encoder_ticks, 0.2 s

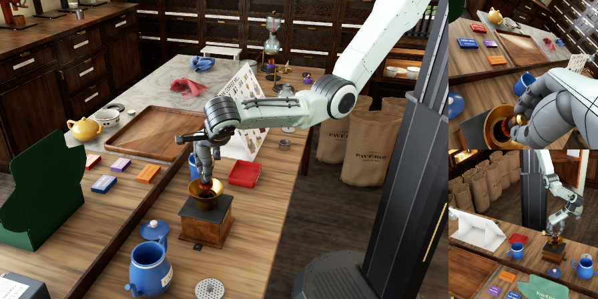R joints -17 35 67 -38 -109 96, 678 56 219, 0 0 -100, 1 -100 0, 20, tips 20 33 149, 31 72 150, 8 73 150, -13 48 79. Torso joints 837. Base. Camera 821 919 817, -19 -83 -52, -97 22 0
1851,2442,2807,1620,809,3145,20,20,33,149,31,72,150,8,73,150,-13,48,79,837,0,0,2048

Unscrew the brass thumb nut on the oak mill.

1851,2441,2808,1619,812,3141,4,20,46,146,30,68,148,8,69,148,-13,48,76,837,0,0,2048
